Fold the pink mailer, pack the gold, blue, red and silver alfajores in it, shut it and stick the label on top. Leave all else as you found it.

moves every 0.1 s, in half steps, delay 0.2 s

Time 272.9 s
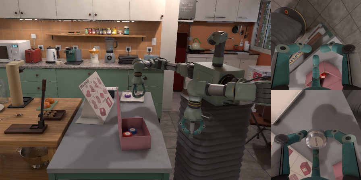C519 R508647656500600500538500407051t500467646i529517646m471517646e554597711 L571639491500600500474500403023t500520633i517490633m483490633e625568447

R511498335500438500500
R511496335498438500500
R511498335498438500500
R509496336498438500500
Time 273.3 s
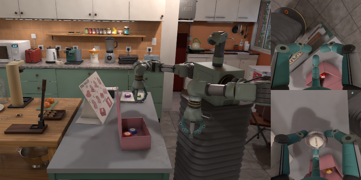C519 R509647628500600501568501427051t500467646i529517646m471517646e537598695 L571639491500600500474500403023t500520633i517490633m483490633e625568447

R511496337500438500500
R511496337500438500500
R511496337500438500500
R509498336498438500500
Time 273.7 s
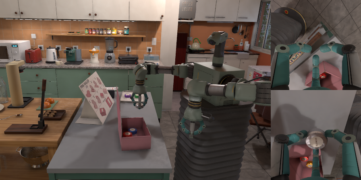C519 R510647600500600501590500456051t500467646i529517646m471517646e523598672 L571639491500600500474500403023t500520633i517490633m483490633e625568446

R509498336498438502500
R507498338498440502500
R500496349498448502500
R493498361498458502500
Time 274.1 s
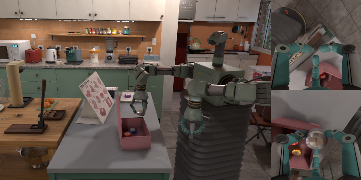C519 R512647572500600501600500491051t500467646i529517646m471517646e517595645 L571639491500600500474500403023t500520633i517490633m483490633e625568446

R482504375498474502500
R477510391
R480510424
hold
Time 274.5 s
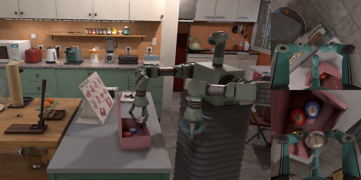C519 R510647548500600500599500514051t500467646i529517646m471517646e518592621 L571639491500600500474500403023t500520633i517490633m483490633e625568446

R496500491500500502500
R499498504
hold
hold
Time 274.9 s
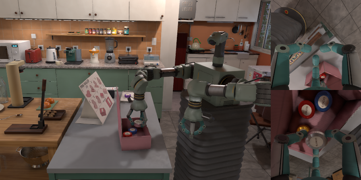C519 R508649540500600500599500515051t500467646i529517646m471517646e521592610 L571639491500600500474500403023t500520633i517490633m483490633e625568447

hold
hold
R503498505
R503498507
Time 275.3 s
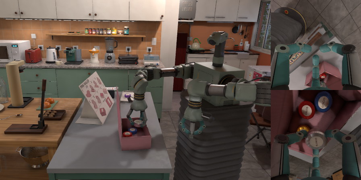C519 R508649541500600500599500515051t500467646i529517646m471517646e521592610 L571639491500600500474500403023t500520633i517490633m483490633e625568447

hold
hold
hold
hold
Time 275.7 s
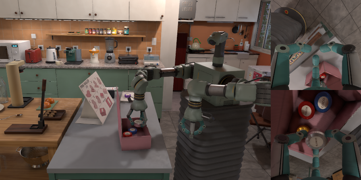C519 R508649541499600500599500515051t500467646i529517646m471517646e520593611 L571639491500600500474500403023t500520633i517490633m483490633e625568447

R502530502
R502562502
R503592503
R502598502498498500500
R503586503
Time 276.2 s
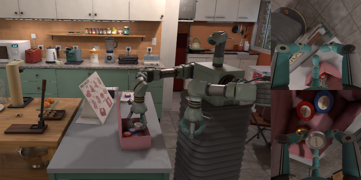C519 R508655541500600501599500515051t500467646i529517646m471517646e521595611 L571639491500600500474500403023t500520633i517490633m483490633e625568447

R503566503
R503540503
R502522502
hold
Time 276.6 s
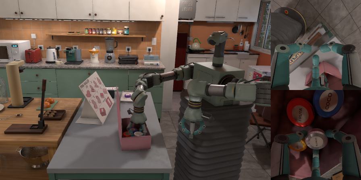C519 R508669541500600500599500515051t500467646i529517646m471517646e521605611 L571639491500600500474500403023t500520633i517490633m483490633e625568447

hold
R502498502
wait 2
Rt500507498i490494497m510494497
Rt500499500i499500500m501500500
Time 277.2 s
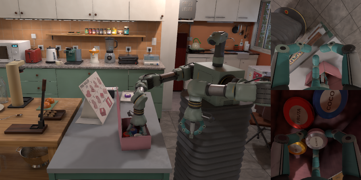C519 R508672541500600500599500515051t500467646i529517646m471517646e522607610 L571639491500600500474500403023t500520633i517490633m483490633e625568447

Rt500498500i501501500m499501500
Rt500498500i502501500m498501500
Rt500497500i503502500m497502500
Rt500492500i507504500m493504500
Rt500491500i508504500m493504500
Ri505503500
hold
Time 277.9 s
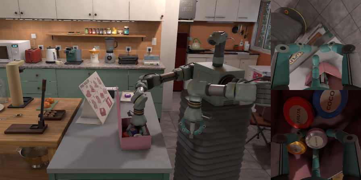C519 R508672541500600500599500515061t500462646i533519646m467519647e522607610 L571639491500600500474500403023t500520633i517490633m483490633e625568447

hold
Ri501500500
hold
R502484502
R502460502
R502430502e496464499
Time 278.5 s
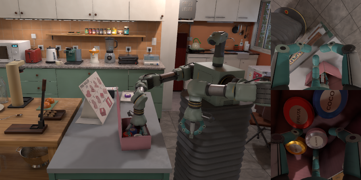C519 R508672541500600500599500515073t500455646i539522646m462522646e522607610 L571639491500600500474500403023t500520633i517490633m483490633e625568447

R503402505
R504392517
R510394539500496500500
R516416577500482498500
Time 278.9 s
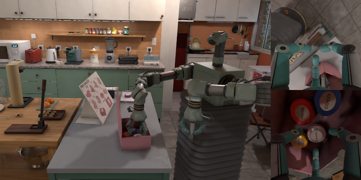C519 R508665541500600500599500515073t500455646i539522646m462522646e521602611 L571639491500600500474500403023t500520633i517490633m483490633e625568447

R524446618500460498500
R530474652502438498500
R533490669500422500500
R536496674500414500500
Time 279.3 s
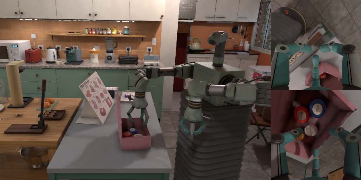C519 R510648551500600500597500524073t500455646i539522646m461522646e518592622 L571639490500600500474500403023t500520633i517490633m483490633e625568447

R536498674500412498500e516490663
R536498672502412498500
R535500669502414498500
R533494659502420500500
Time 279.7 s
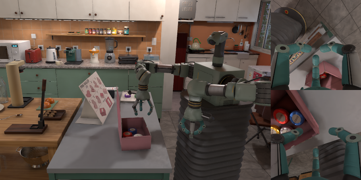C519 R515647579499600499576501565073t500455646i539522646m461522646e517589650 L571639491500600500474500403023t500520633i517490633m483490633e625568446

R529484639500430500500
R525458612500448498500
R517426581500468498500
R514398560502484498500
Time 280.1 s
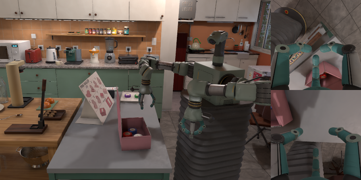C519 R520646606499600500538501592073t500455646i539522646m461522646e525586676 L571639491500600500474500403023t500520633i517490633m483490633e625568446

R510384549502492500500
R510400539
R509436524500498500500
hold
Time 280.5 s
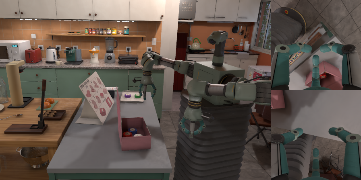C519 R522632618500600500524500597073t500455646i539522646m461522646e533577687 L571639491500600500474500403023t500520633i517490633m483490633e625568446

hold
hold
R500498500
B500501499
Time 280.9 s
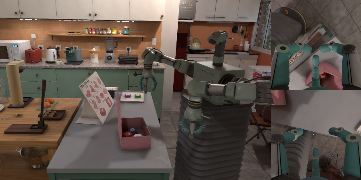C519 R523624621500600500523501597073t500455646i539522646m461522646e535573690 L571639491500600500474500403023t500520633i517490633m483490633e625568446

B501509492
B503523480
B505538467
B506546461
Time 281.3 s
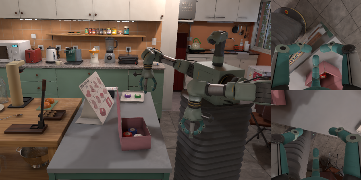C519 R523624621500600499524501597073t500455646i539522646m461522646e536573689 L571639491500600499473499404023t500520633i517490633m483490633e624568445

B506546461
B505537468
B503522480
R500502520498500500500
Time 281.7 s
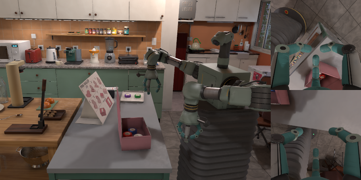C519 R530624613500600500533500594073t500455646i539522646m461522646e549573681 L564639479500600500464500407023t500520633i517490633m483490633e612568430

hold
hold
hold
hold
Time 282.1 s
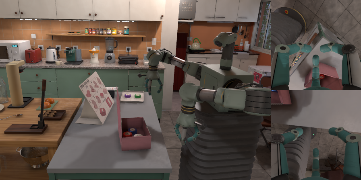C519 R531624612500600500537500593073t500455646i539522646m461522646e555574680 L560639476500600500460500408023t500520633i517490633m483490633e606567426

hold
hold
hold
hold
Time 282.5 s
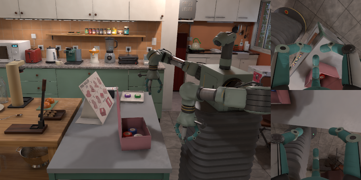C519 R532624612500600500537500593073t500455646i539522646m461522646e553573679 L561639477500600500460500408023t500520633i517490633m483490633e607568426

L503498505
R502508500e497512497 L502508500e496510501
R502524498e497528497 L502526498e496526501
R502544498e497544497 L502544498e496544501
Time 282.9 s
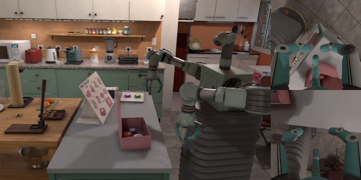C519 R531624613500600500537500593073t500455646i539522646m461522646e553573679 L561639477500600500460500408023t500520633i517490633m483490633e607568425

R502554500e498554498 L502552500e496554501
R502550500e498554498 L502550502e498554502
R502536500e498542498 L502536502e498542502
hold
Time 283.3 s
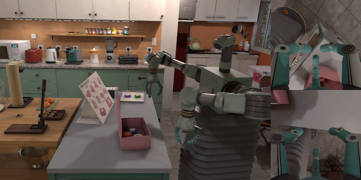C519 R531631613500600500537500593073t500455646i539522646m461522646e553579679 L561645477500600500460500408023t500520633i517490633m483490633e607574425

hold
hold
hold
hold
